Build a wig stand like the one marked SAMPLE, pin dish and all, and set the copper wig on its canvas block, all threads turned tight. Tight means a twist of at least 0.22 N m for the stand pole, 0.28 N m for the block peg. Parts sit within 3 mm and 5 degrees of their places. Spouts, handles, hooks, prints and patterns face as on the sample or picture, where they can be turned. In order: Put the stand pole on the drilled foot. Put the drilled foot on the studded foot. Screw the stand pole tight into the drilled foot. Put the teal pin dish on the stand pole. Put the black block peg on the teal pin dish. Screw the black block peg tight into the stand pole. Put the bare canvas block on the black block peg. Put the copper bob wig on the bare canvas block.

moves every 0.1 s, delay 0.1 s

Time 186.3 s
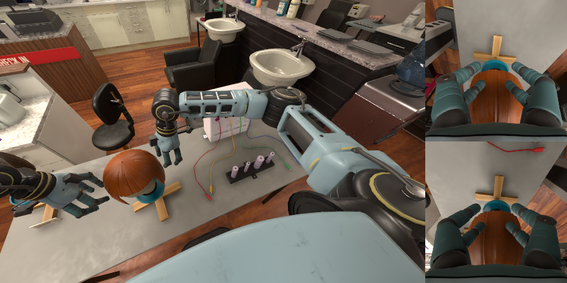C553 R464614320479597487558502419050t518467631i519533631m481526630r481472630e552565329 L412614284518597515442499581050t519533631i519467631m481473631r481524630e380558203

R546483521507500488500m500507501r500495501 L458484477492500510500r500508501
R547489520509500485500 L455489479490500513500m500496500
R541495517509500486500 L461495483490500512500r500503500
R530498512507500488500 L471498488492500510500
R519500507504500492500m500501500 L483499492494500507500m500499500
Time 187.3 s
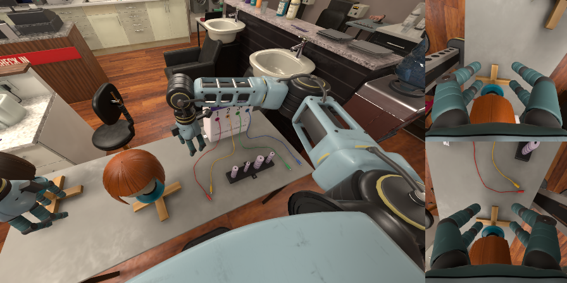C553 R483610330500600500559500419050t518467631i519533631m481533631r481467631e560559330 L392610275501600500442500581050t519533631i519467631m481467631r481533631e380555199

hold
hold
R503500500 L503499500
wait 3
R502500499
hold
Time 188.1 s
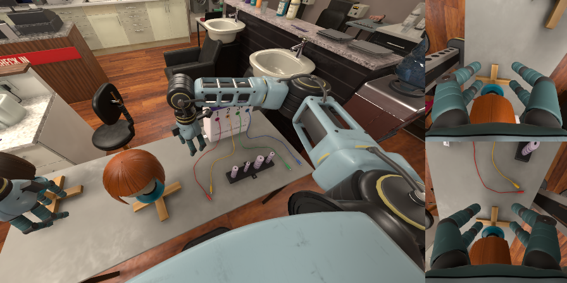C553 R484610330500600500558500419050t518467631i519533631m481533631r481467631e560559330 L393610275501600500442500581050t519533631i519467631m481467631r481533631e380555199

hold
R499496498500498500500
R495491496500494500500
R488481492500488500500
R482472488500482500500
R473462483500477501500
R467457478500472500500
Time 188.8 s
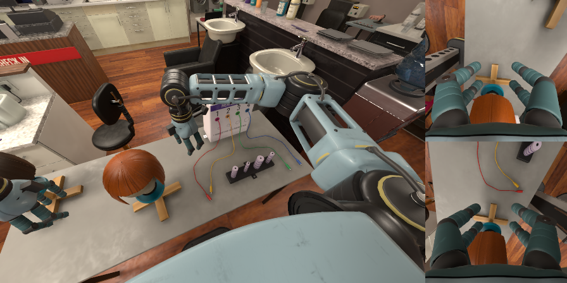C553 R479604327500600500570500428050t518467631i519533631m481533631r481467631e554556330 L392610275501600500442500581050t519533631i519467631m481467631r481533631e380555199

R462457475500469500500
R458459473500466500500
R455466471500464501500
R452472469500462501500e449476482
R449482467500461501500e448476477
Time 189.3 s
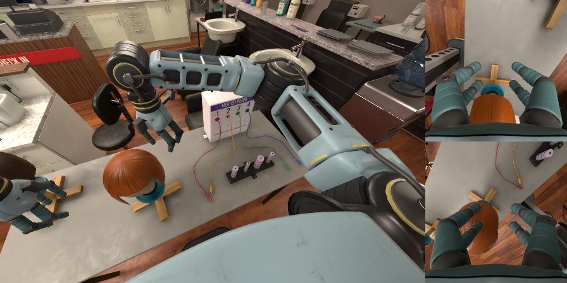C553 R462587317501600500595499468050t518467631i519533631m481533631r481467631e534547327 L393610275501600500442500581050t519533631i519467631m481467631r481533631e380555200

R448490467500461501500
R453499470501465501500
R460505474501470501500
R471507481500479501500
R481507487500486501500
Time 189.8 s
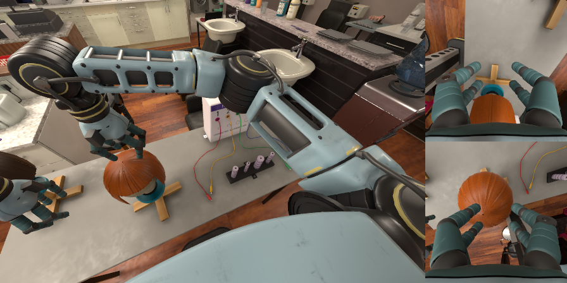C553 R442585305501600500598499518050t518467631i519533631m481533631r481467631e515542316 L393611276501600500442500581050t519533631i519467631m481467631r481533631e381555200

R491504494
L502499500
R501500499500499501500
hold
hold
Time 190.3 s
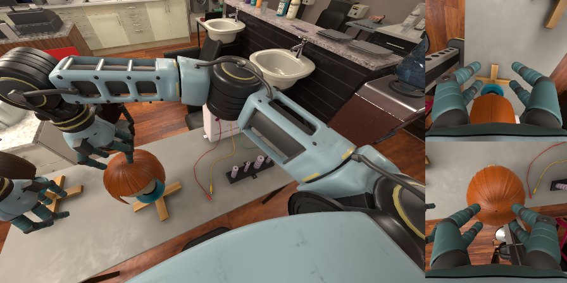C553 R438586302500600500596500527050t518467631i519533631m481533631r481467631e513543314 L393610276501600500442500581050t519533631i519467631m481467631r481533631e380555200

hold
Rt500496500i500504500m500504500r500496500
Rt500481501i500519501m500520501r500480501
Rt500462496i500540495m500539495r500460495
Rt500449486i500552486m500552486r500448486
Rt500456481i500546481m500546481r500454481
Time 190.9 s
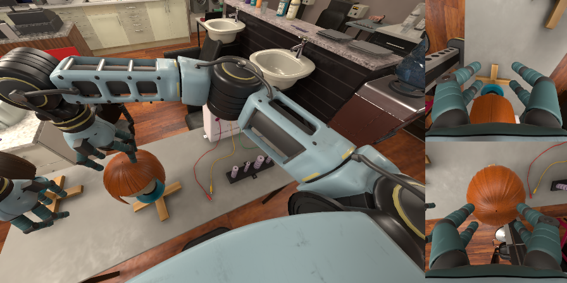C553 R438586302500600500596500527098t518442631i519556632m481556631r481444632e513543314 L393610276501600500442500581050t519533631i519467631m481467631r481533631e380555200

Ri500530483m500530483r500470483
hold
Rm500506495
hold
R501503499t500499499
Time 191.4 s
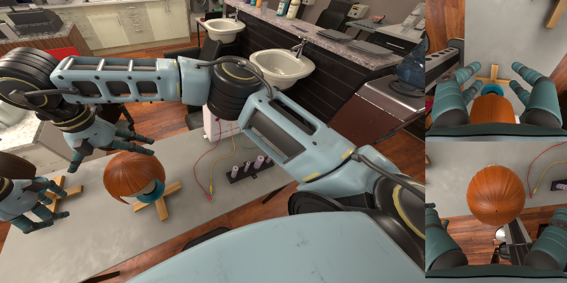C553 R438586302500600500596500527112t518406613i519594613m481592615r481406613e513543314 L393610276501600500442500581050t519533631i519467631m481467631r481533631e380555200

R501509499
R502520499
R502531500
R502540500
R502543500
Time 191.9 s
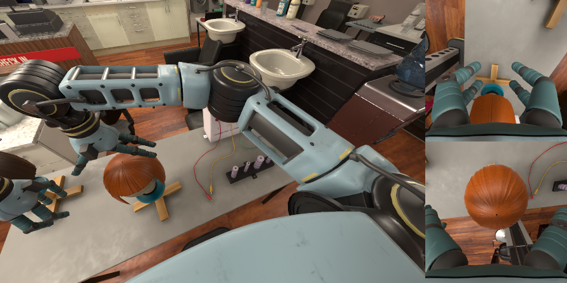C553 R438594302500600500596500527112t518406613i519594613m481594613r481406613e513547315 L393610276501600501442500581050t519533631i519467631m481467631r481533631e380555200

R502539499
R502530499
R502518499
hold
hold
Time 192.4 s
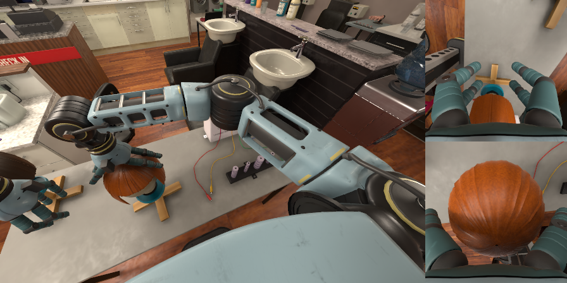C553 R438607302500600500596500527112t518406613i519594613m481594613r481406613e514553316 L393611276501600500442500581050t519533631i519467631m481467631r481533631e381555200

R501500500
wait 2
Rt500506504i500495504m500494504r500506504
hold
Rt500506504m500494504r500505503
Rt500506503i500496502m500494503r500504502
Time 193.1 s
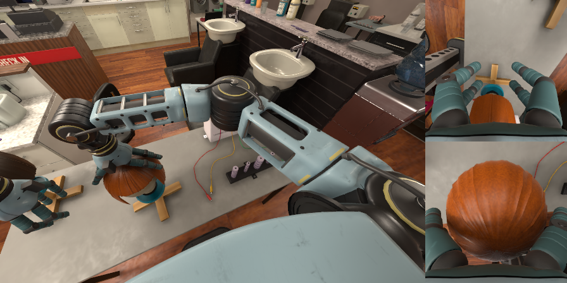C553 R438608303500600500596500527112t518413618i519590616m481588617r481410617e514553316 L393611276501600500442500581050t519533631i519467631m481467631r481533631e381555200

Rt500506503i500496502m500494503r500506503
Rt500505503i500496502m500494503r500506503
Rt500506504i500494503m500495504r500506503
Rt500501500i500494503m500500501r500505503
Ri500495503r500500501
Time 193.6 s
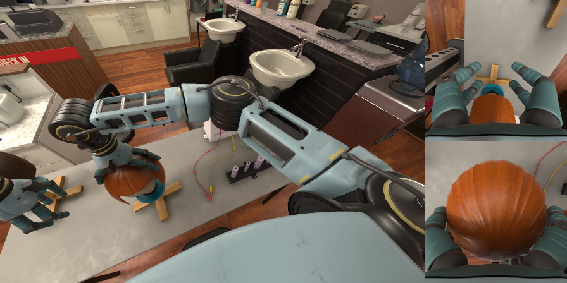C553 R438608303500600500596500527112t518419622i519584620m481583621r481418621e514553316 L393611276501600500442500581050t519533631i519467631m481467631r481533631e380555200

Rt500502501i500499501m500498501r500503502
Rt500506504i500494504m500493504r500508505
Rt500509505i500488506m500487506r500514506
R502500499t500511505i500486507m500485507r500515507
R502500499500502500500t500510505
